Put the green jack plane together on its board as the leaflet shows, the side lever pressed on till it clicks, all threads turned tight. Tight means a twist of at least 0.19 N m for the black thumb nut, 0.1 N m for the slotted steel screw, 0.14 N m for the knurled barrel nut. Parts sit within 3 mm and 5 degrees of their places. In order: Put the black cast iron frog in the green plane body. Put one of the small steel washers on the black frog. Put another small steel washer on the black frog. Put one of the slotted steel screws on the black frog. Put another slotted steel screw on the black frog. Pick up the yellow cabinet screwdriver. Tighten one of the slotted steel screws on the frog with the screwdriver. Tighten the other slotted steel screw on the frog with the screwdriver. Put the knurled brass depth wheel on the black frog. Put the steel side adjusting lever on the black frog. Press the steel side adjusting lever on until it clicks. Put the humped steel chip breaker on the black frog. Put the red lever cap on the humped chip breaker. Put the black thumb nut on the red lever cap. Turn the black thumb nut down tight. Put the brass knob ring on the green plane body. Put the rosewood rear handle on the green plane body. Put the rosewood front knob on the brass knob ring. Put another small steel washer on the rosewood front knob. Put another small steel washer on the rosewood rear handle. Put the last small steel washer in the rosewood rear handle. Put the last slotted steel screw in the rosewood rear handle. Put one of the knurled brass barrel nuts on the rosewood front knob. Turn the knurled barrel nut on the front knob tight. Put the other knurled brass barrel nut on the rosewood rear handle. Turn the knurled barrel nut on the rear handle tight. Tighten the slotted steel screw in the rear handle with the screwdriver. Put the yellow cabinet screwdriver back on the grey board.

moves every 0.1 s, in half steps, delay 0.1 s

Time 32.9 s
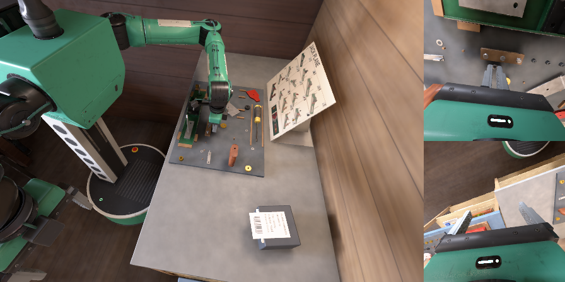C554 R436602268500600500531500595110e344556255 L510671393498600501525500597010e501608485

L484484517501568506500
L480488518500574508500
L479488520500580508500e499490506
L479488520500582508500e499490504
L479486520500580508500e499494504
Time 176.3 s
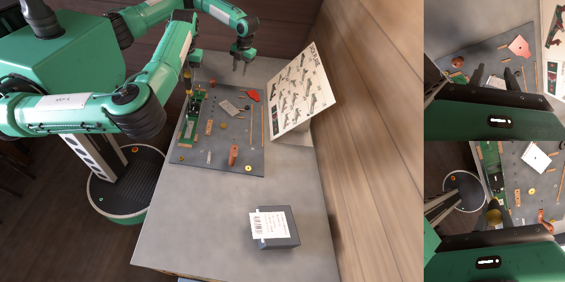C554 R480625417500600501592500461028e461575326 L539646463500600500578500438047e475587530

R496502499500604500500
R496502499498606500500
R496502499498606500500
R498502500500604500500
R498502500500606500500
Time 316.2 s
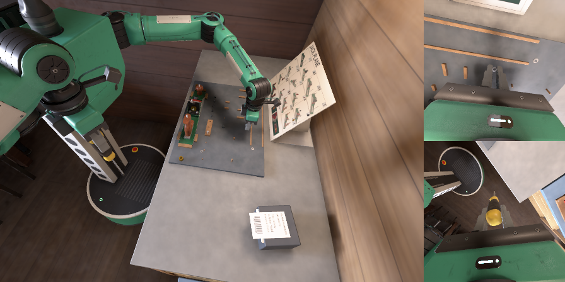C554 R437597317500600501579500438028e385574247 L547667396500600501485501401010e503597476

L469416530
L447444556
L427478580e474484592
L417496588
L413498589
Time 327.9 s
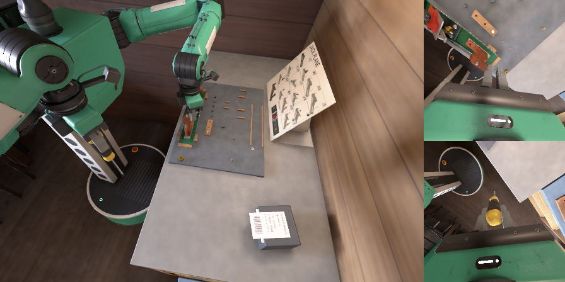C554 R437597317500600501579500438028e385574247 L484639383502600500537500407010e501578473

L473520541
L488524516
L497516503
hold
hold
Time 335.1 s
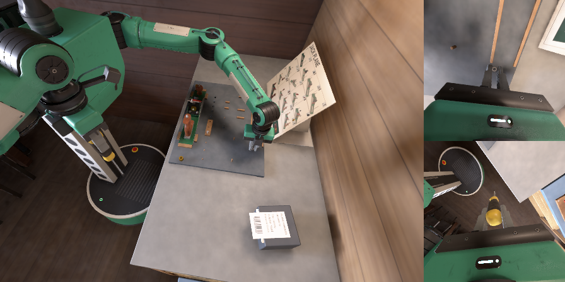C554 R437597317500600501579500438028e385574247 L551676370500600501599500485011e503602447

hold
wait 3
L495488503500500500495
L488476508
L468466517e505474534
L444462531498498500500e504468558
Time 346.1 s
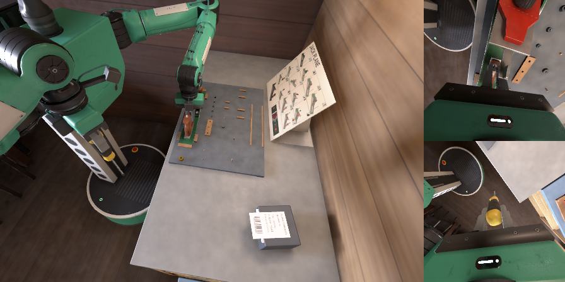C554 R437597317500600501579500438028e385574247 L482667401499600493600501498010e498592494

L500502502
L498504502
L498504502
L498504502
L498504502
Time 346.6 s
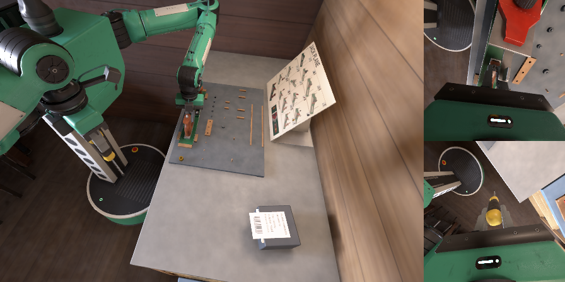C554 R437597317500600501579500438028e385574247 L482668401499600493600501498010e498592494

L500506502
L500504502
hold
hold
L498498502500500500519
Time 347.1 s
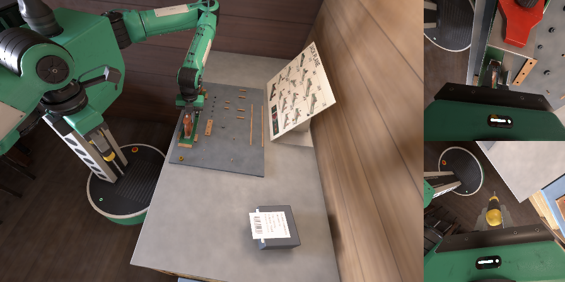C554 R437597317500600501579500438028e385575247 L482669401499600493600501498010e498593494

hold
hold
hold
L500494502
L500484502
L499466504
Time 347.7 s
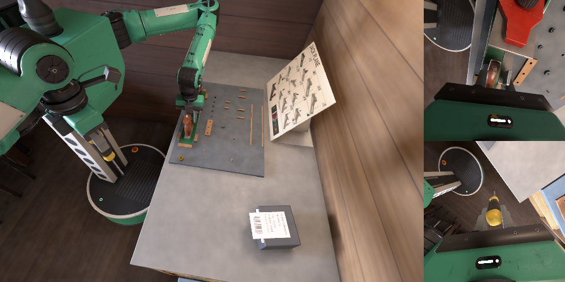C554 R437597317500600501579500438028e385574247 L482669401499600493600501498029e498593494

L499446506
L498432508e492462510
L498426508e490458508
L499426506500496500500
L499430506502488500500
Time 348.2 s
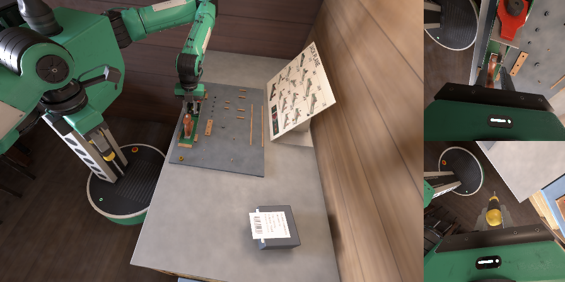C554 R437598317500600501579500438028e385574247 L483652402499600493600501498029e495583498

L500442516502472502500
L500464537502450502500
L501484560501434504500e471492557
L503496572501422504500e464498570
L503498579503416505500e460502571
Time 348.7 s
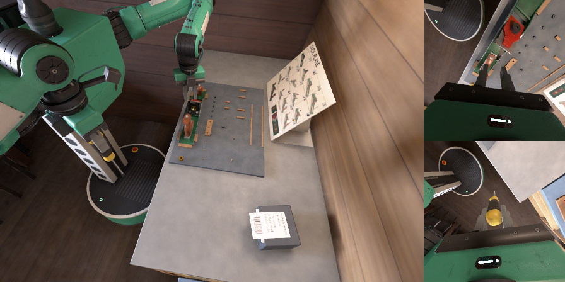C554 R437597317500600501579500438028e385574247 L483641412500600493592503540029e489579510

L503498579503416505500e456508570
L502498576503418505500e454514568
L502500576503416507500e451516567
L504500577503414505500e447514566
L503498579503416503500e444518561
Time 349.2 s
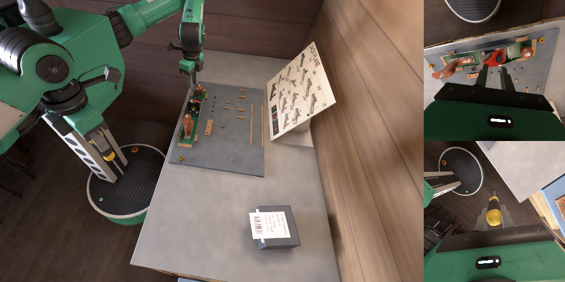C554 R437597317500600501579500438028e385574247 L484642433499600495534505594029e475582529

L501498578503416503500e439520562
L502498576503416503500
L504498575503416503500
L504498575502418500500
L502504574502416500500
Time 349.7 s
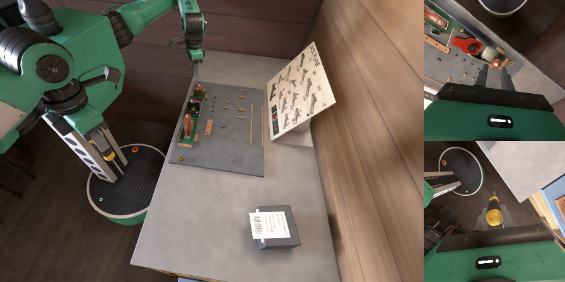C554 R437597317500600501579500438028e385574247 L485641452499600497463502593029e460588542

L501514570503416503500
L502538558503420503500
L502576537502428500500
L500598518502442498500
L498594508502456498500
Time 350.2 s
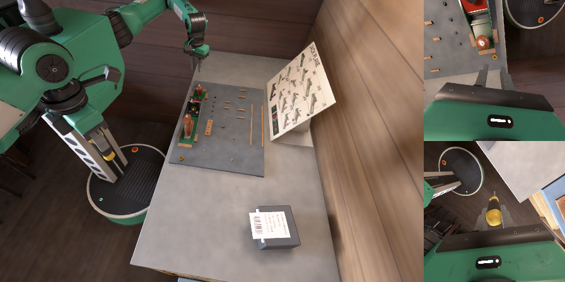C554 R437597317500600501579500438028e385574247 L486654469499600499407499536029e445598552

L498574502500468500500
L498546500500480500500
L498524500500490498500
hold
L498500500
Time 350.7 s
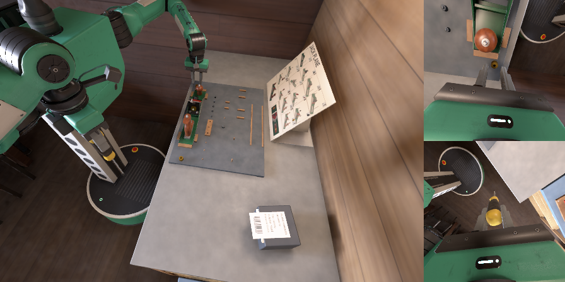C554 R437597317500600501579500438028e385574247 L486669469499600500401499515029e445599552

hold
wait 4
L498498498
hold
L498498498
hold
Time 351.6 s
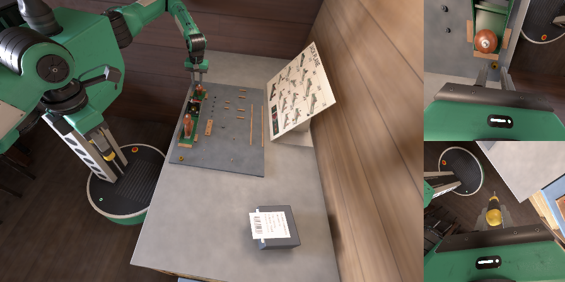C554 R437597317500600501579500438028e385574247 L486669469499600500401499515029e446599551

hold
L498504502
L498510502
L498520502500498502500
L498526502
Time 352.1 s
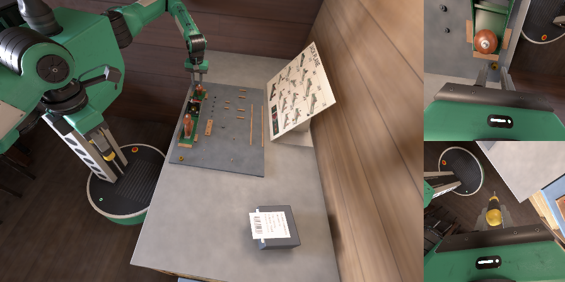C554 R437597317500600501579500438028e385574247 L486670469499600500401499515029e446599551

L498522500
L496514499
hold
L498500500
hold
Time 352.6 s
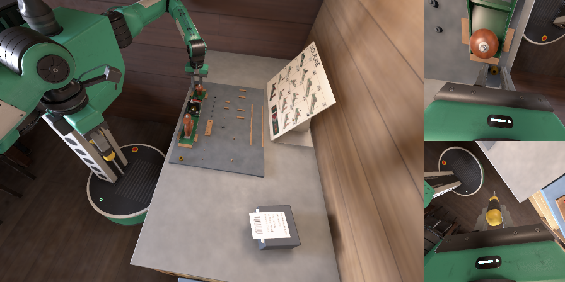C554 R437597317500600501579500438028e385574247 L486675469498600499401498514029e447600551

hold
L498498500500500500471
hold
hold
hold
hold
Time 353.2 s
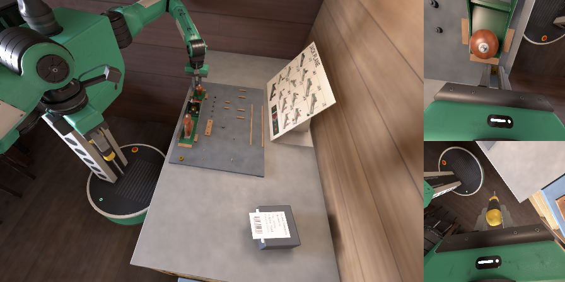C554 R437597317500600501579500438028e385574247 L486675469498600499401498514017e447600551

hold
L498496502
L498488502
L498474500
L498454500
L498438498
Re502500500 L502428482500502500500e516480491
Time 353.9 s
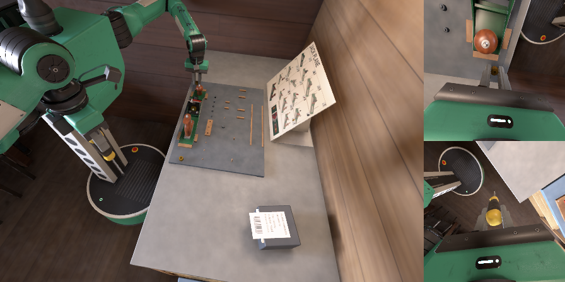C554 R437597317500600501579500438028e385574247 L486668469498600499401499514017e446599551

L506428462500504500500
L512450445500504500500
L514480436500504500500
L512492447500504500500
L505496468
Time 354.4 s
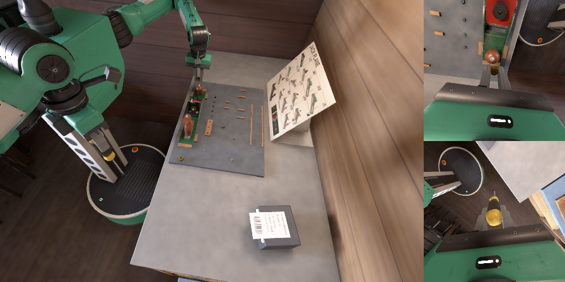C554 R437598317500600501579500438028e385574247 L490656455498600500402498518017e460592543

L501496486
hold
hold
hold
hold
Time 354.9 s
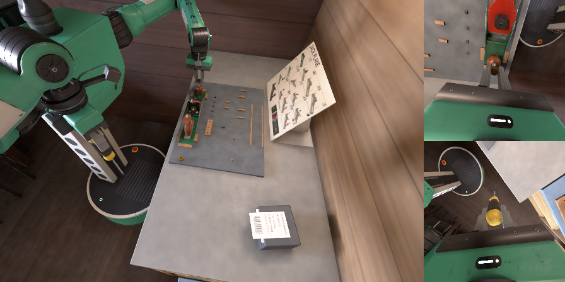C554 R437597317501600501579500438028e385574247 L490655454499600499402499518017e462591542

L498502500
L498506502
L498508502502500498500
L500510502
L500510500
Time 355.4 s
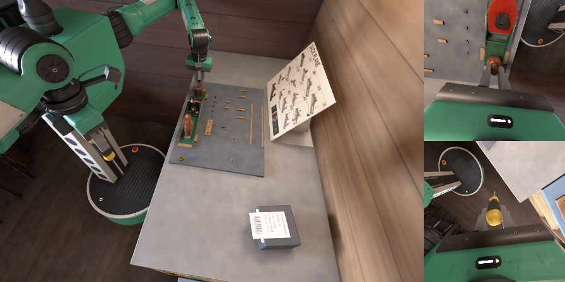C554 R437597317500600501579500438028e385574247 L490657454499600500402499518017e462592541

L498510500
L498508500
L498508500
L498506500
L498498500
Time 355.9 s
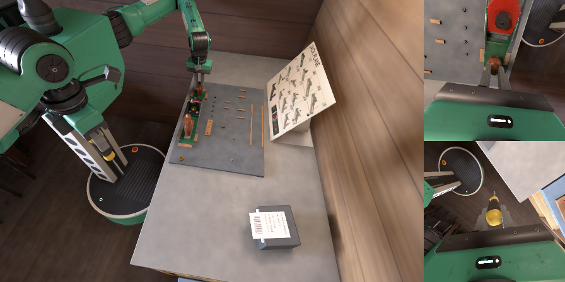C554 R437597317500600501579500438028e385574247 L490659454499600500402499518017e463592541

hold
hold
hold
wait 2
L498498500500548500500
L498498500500594500500
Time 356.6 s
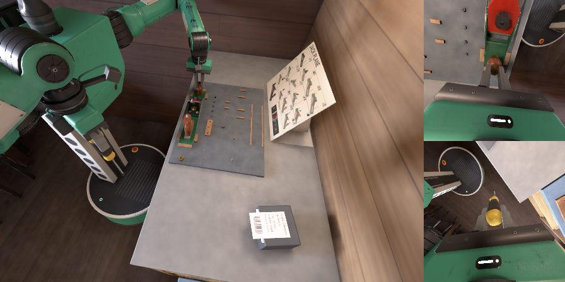C554 R437597317500600501579500438028e385574247 L490659454499600500403499523017e463592541

L498498500500608500500
L498498500500612502500e502494500
L498498500500612502500
L498498500500612500500
L498498500500610500500
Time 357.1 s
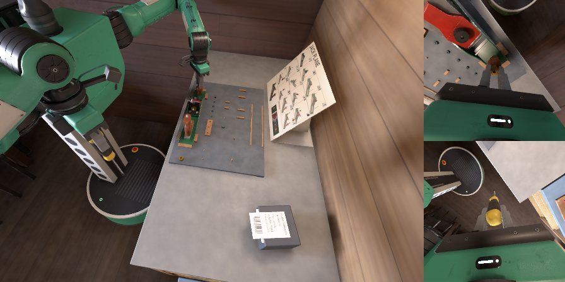C554 R437597317500600501579500438028e385574247 L490659454499600501470499595017e463593541

L498498500500612500500e502494498
L498498500500612500500
L498498500500612502500
L498498500500610502500
L498498500500610500500e502500500
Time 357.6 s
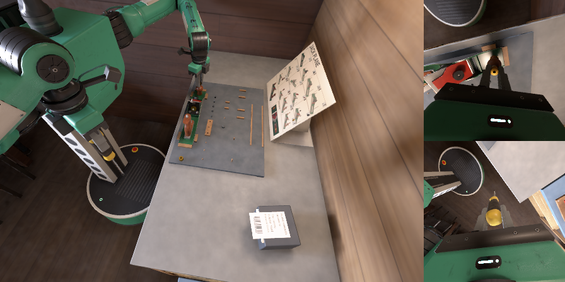C554 R437597317500600501579500438028e385574247 L490659454499600501561500579017e463592541

L498498500500610500500
L498498500500610500500e502496498
L498498500498610500500
L498498500500610502500
L498498500500612502500e505498495
